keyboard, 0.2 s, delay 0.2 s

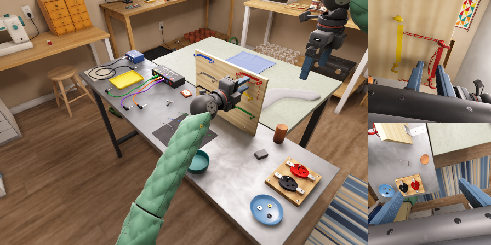R 387 352 621, 0 100 0, 76 0 65, 110. L 198 436 682, 76 0 65, 0 -100 0, 25. Camera 687, -3 67 74, 100 5 0

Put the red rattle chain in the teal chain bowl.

L> d2 w2
